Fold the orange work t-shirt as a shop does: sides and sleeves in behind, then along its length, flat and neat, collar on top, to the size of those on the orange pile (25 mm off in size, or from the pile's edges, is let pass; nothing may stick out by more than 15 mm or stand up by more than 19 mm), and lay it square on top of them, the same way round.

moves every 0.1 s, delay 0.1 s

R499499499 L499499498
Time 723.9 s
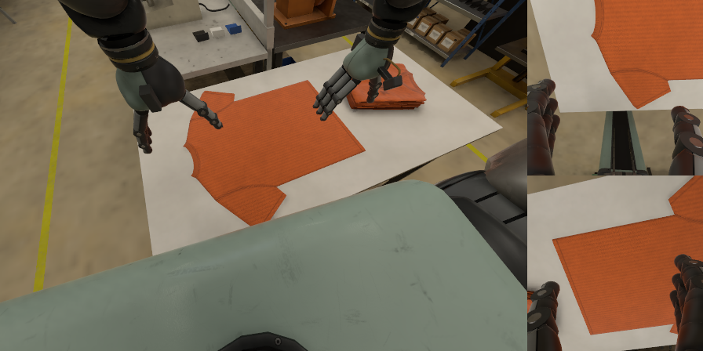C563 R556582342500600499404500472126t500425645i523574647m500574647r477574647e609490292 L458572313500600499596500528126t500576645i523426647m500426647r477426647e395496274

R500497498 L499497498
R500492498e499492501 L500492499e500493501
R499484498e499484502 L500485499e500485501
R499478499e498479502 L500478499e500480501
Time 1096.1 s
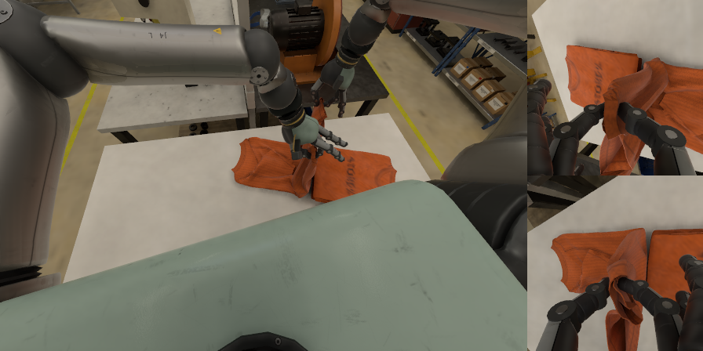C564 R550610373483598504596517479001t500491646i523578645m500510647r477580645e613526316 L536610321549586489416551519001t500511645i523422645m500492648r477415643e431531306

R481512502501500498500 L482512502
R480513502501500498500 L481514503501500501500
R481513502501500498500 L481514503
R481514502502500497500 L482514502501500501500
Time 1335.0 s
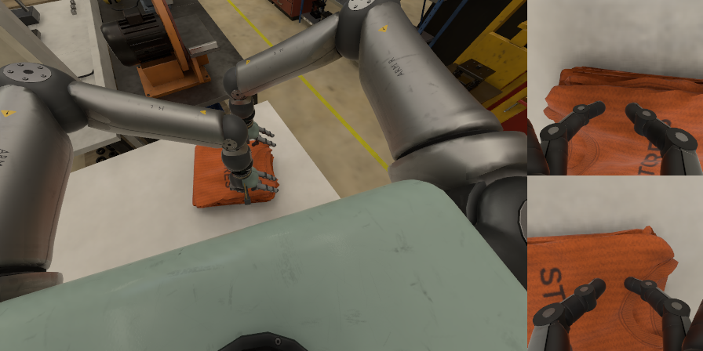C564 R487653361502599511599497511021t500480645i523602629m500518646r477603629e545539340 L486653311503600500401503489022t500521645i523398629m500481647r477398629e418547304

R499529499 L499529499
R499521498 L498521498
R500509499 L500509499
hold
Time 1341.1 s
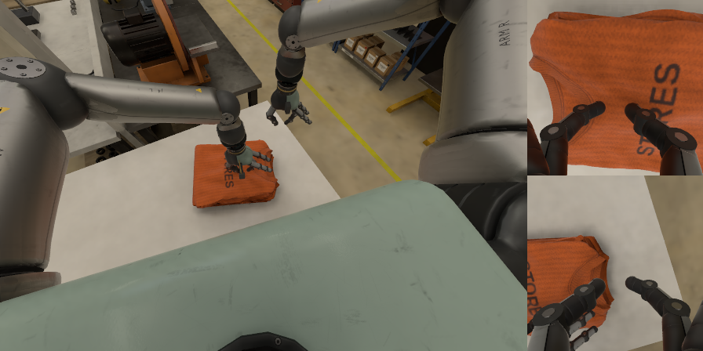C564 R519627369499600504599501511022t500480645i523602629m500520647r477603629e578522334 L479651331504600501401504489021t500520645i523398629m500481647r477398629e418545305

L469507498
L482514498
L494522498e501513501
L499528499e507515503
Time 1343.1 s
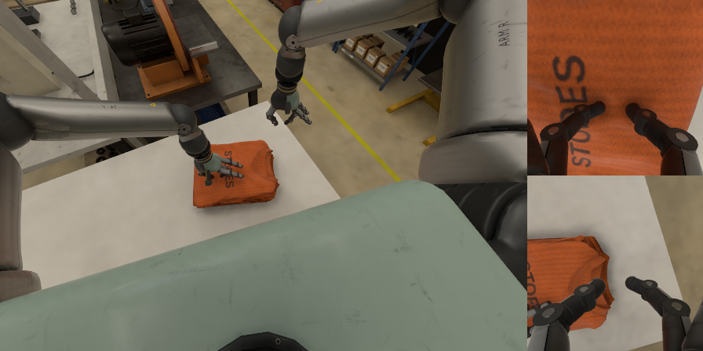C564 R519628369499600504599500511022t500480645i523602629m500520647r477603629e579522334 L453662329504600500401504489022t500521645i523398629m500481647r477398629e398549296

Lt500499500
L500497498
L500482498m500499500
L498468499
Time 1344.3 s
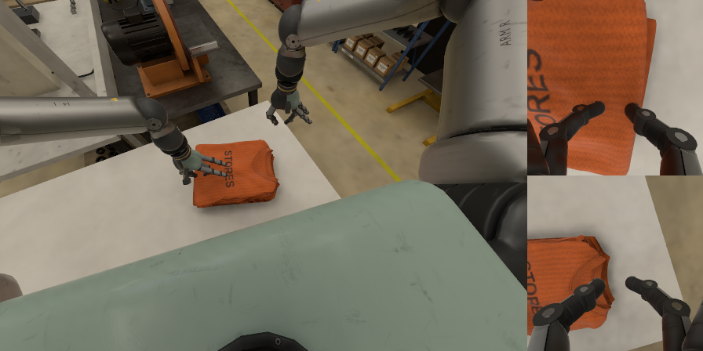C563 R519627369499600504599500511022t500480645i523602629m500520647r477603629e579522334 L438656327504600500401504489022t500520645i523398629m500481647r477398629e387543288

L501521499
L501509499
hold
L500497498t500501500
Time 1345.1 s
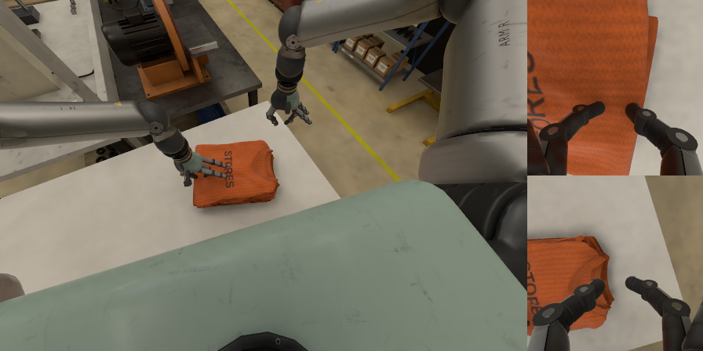C563 R519627369499600504599500511022t500480645i523602629m500520647r477603629e579522334 L437655328504600501401504489022t500521645i523398629m500481647r477398629e387542287

hold
hold
hold
hold
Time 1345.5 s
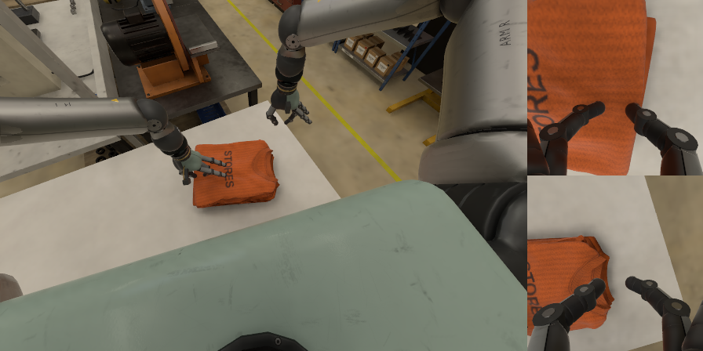C564 R519627369499600504599500511022t500480645i523602629m500520647r477603629e579522334 L437654327504600500401504489022t500521645i523398629m500481647r477398629e387542287

R500500499
L501499500
hold
hold
R501499499
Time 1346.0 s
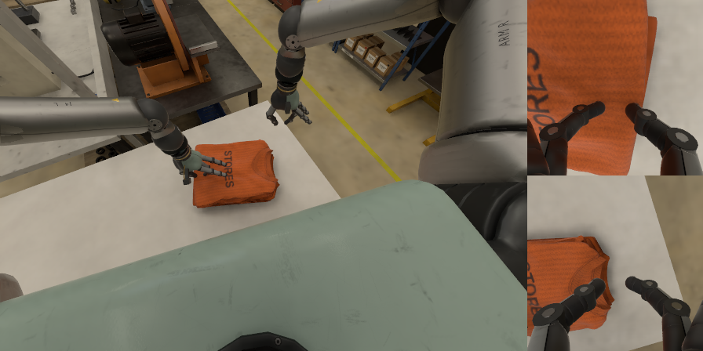C564 R520627369499600504599500511022t500480645i523602629m500520647r477603629e579522334 L438654328504600500401504489022t500521645i523398629m500481647r477398629e387542288

hold
L499495502502500501500
L498488507506500501500
L497487517507500501500
L496493528
L496502528
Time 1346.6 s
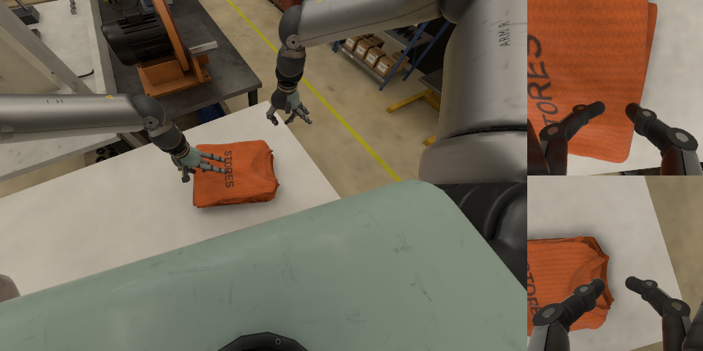C563 R520627369499600504599500511022t500480645i523602629m500520647r477603629e579522334 L437651332503600507401503489022t500521645i523398629m500481647r477398629e387540287

L497510519
L499519509
L499527502
L500525498
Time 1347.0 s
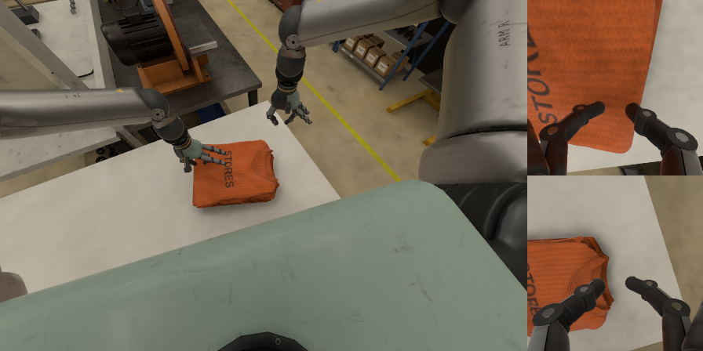C564 R519627369499600504599500511022t500480645i523602629m500520647r477603629e579522334 L436655341502600507401503489022t500521645i523398629m500481647r477398629e391543290

L500515498
L500504499
Le502500502
L500490499
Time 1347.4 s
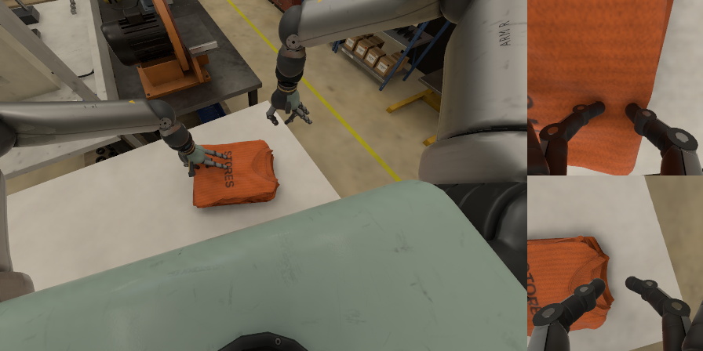C564 R520627369499600504599500511022t500480645i523602629m500520647r477603629e579522334 L436663341502600507401503489022t500521645i523398629m500481647r477398629e392548291

L500472499
L499467502
L499475507
L499488516e510493507
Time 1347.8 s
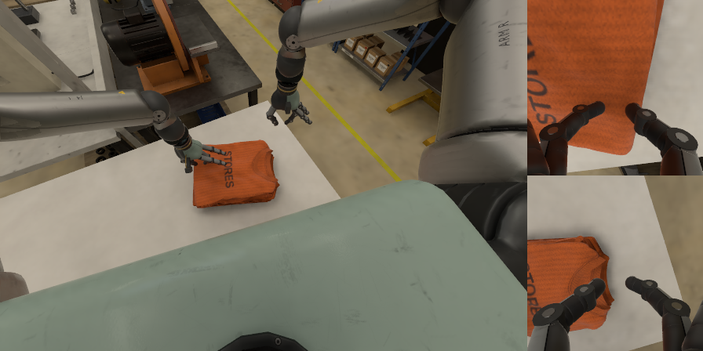C564 R520628369499600504599500511022t500480645i523602629m500520647r477603629e579522334 L435654342502600508401503489022t500521645i523398629m500481647r477398629e390543290

L497495527e517497512
L497502526
L498509517
L499518507
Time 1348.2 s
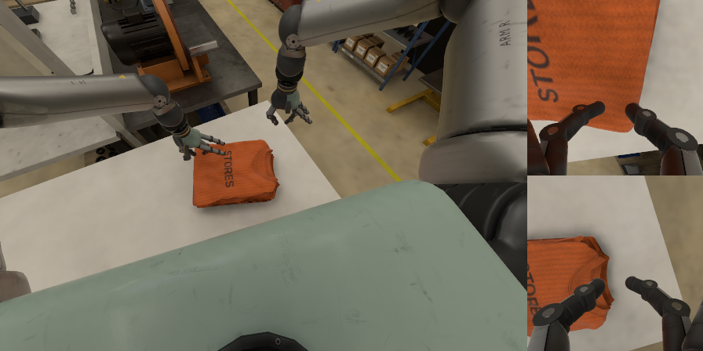C564 R520627369499600504599500511022t500480645i523602629m500520647r477603629e579522334 L434651351503600507401503489022t500521645i523398629m500481647r477398629e395541293

L499527501
L500527498
L500515499
hold
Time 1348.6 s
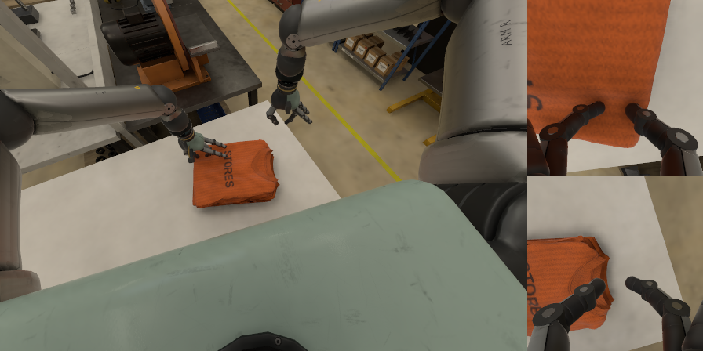C564 R520627369499600504599500511022t500480645i523602629m500520647r477603629e579522334 L434661353502600507401503489022t500521645i523398629m500481647r477398629e398548296

L500501499
L500491499
L499473499
L499467502
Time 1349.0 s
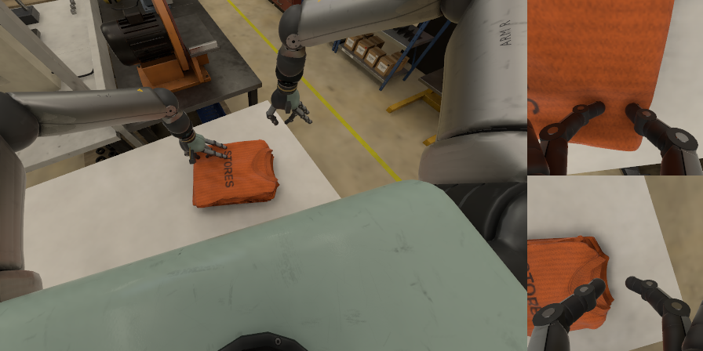C564 R520627369499600504599500511022t500480645i523602629m500520647r477603629e579522334 L434661353502600508401503489022t500521645i523398629m500481646r477398629e398548296

L500475507e506485503
L500487515
L499494526
L499503525
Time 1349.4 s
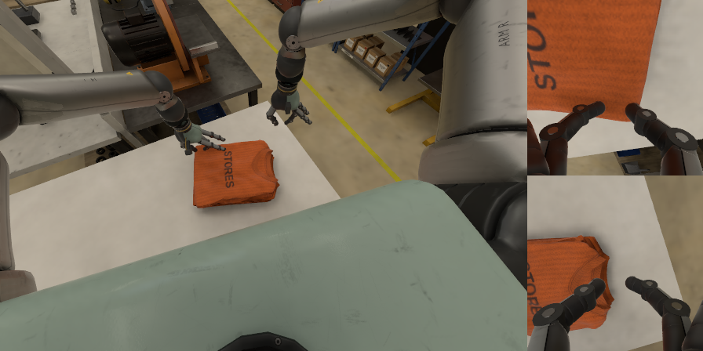C563 R520628369499600504599500511022t500480645i523602629m500520647r477603629e579522335 L434651358502600508401503489022t500521645i523398629m500481647r477398629e399542296

L500510517
L500519507
L500529501
L499527499
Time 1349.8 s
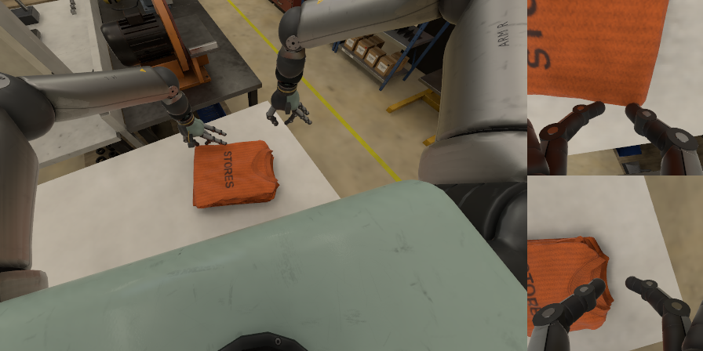C564 R519628369499600504599500511022t500480645i523602629m500520647r477603629e579522334 L434656365503600507401503489022t500521645i523398629m500481647r477398629e406547299

L499515498
L499504498
L500502498
L500491498
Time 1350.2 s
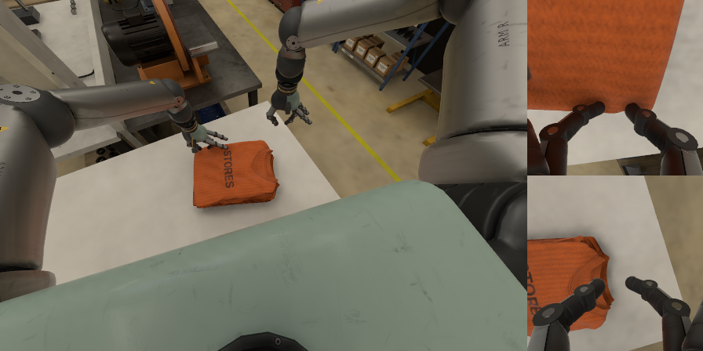C564 R520628369499600504599500511022t500480645i523602629m500520647r477603629e579522334 L434663366502600508401503489022t500521645i523398629m500481646r477398629e408552300

L499473498
L503465499
L513474499e505485503
L525487500e516492508
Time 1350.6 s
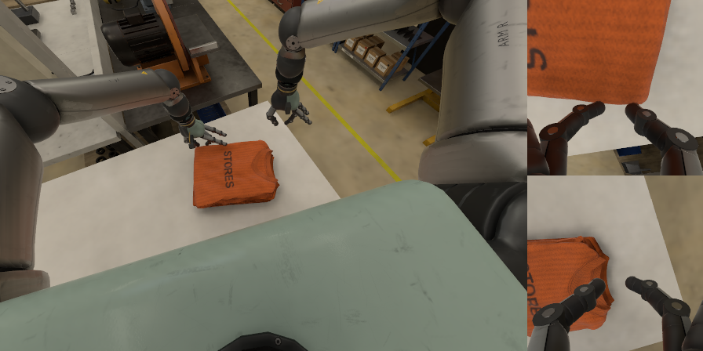C564 R520628369499600504599500511022t500480645i523602629m500520647r477603629e579522334 L435653366503600508401503489022t500521645i523398629m500481647r477398629e407545300

L538495503
L538502504
L526509502
L511519500
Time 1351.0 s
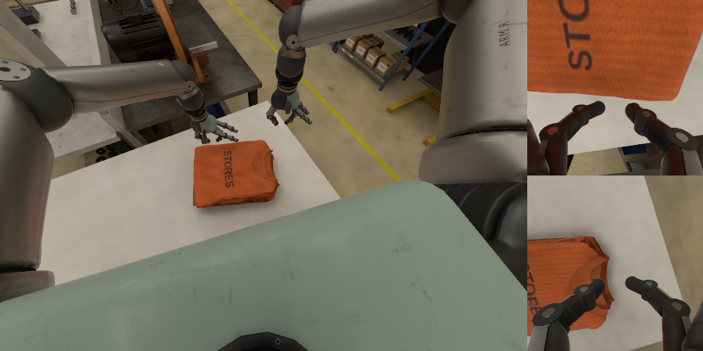C564 R519627369499600504599500511022t500480645i523602629m500520647r477603629e579522334 L448651367502600508401503489022t500521645i523398629m500481647r477398629e414545303

R498499498 L503529499
L500528498
L499515498
L499504498
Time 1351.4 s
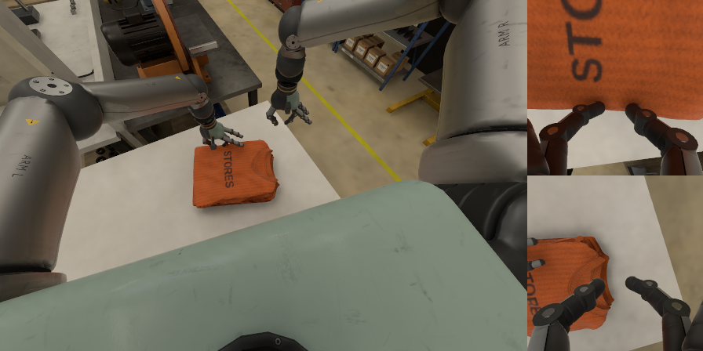C564 R519628369499600504599500511022t500480645i523602629m500520647r477603629e579522334 L451662368502600507401503489022t500521645i523398629m500481647r477398629e419553304

L499502498
L499494498
L499480498
L497468496
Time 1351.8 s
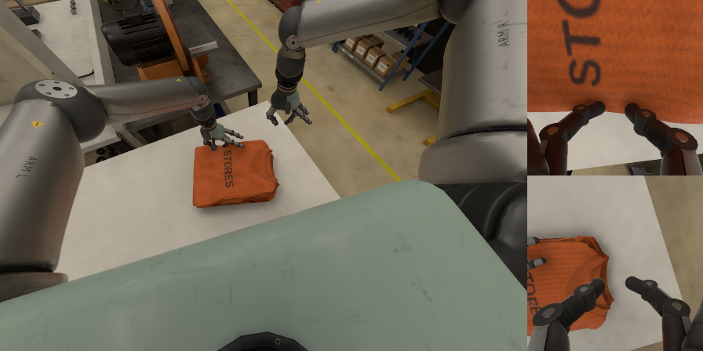C564 R519628369499600504599500511022t500480645i523602629m500520647r477603629e579522334 L451662368502600508401503489021t500520645i523398629m500481646r477398629e419553305

L494460491e484472496
L494467489e487477495
L496483493e496489498
hold
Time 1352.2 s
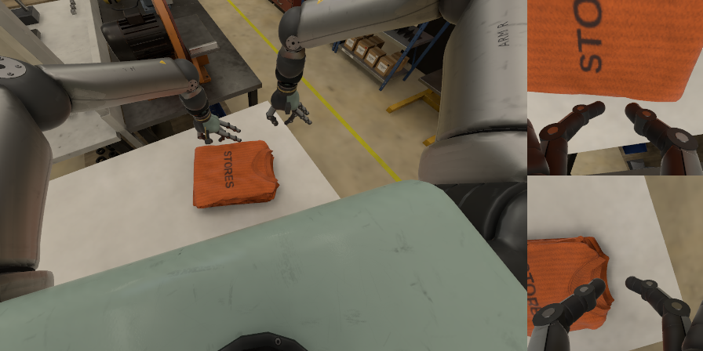C564 R519628369499600504599500511022t500480645i523602629m500520647r477603629e579522334 L450648365502600508401503489022t500521645i523398629m500481647r477398629e413542302

hold
hold
hold
hold
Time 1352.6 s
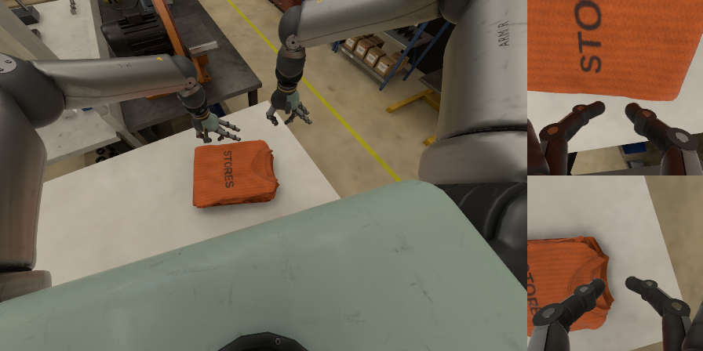C564 R519628369499600504599500511022t500480645i523602629m500520647r477603629e579522334 L449647365502600508401503489022t500521645i523398629m500481647r477398629e413542302

hold
L499499498
hold
hold
L501493492
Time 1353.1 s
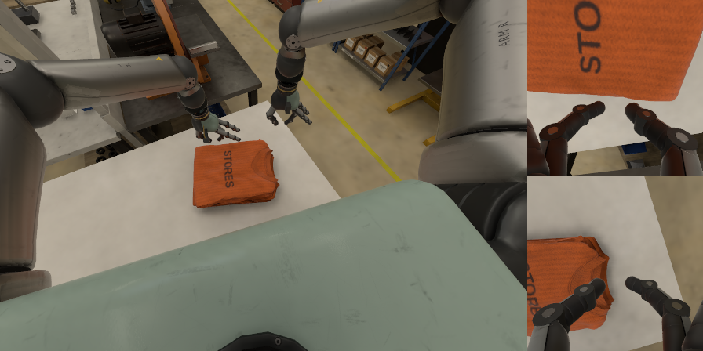C564 R519628369499600504599500511022t500480645i523602629m500520647r477603629e579522334 L449647365502600508401503489022t500521645i523398629m500481647r477398629e412542302

L503486486499500499500
L504482482
L505482480499500499500
L505483477
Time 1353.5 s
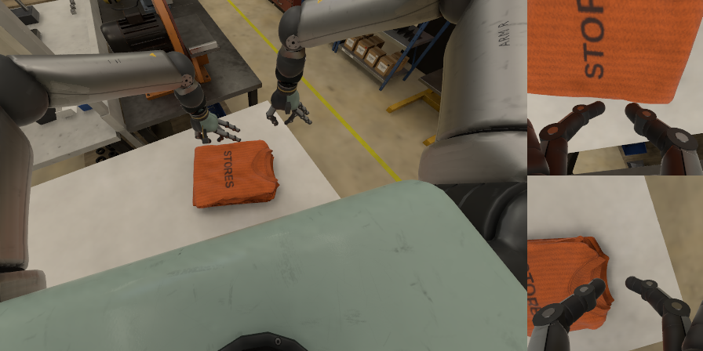C564 R519628369499600504599500511022t500480645i523602629m500520647r477603629e579522334 L451642360503600507401504489022t500521645i523398629m500481647r477398629e409538300

L506483477498500499500
L506486475
L507489472498500499500
L507491470
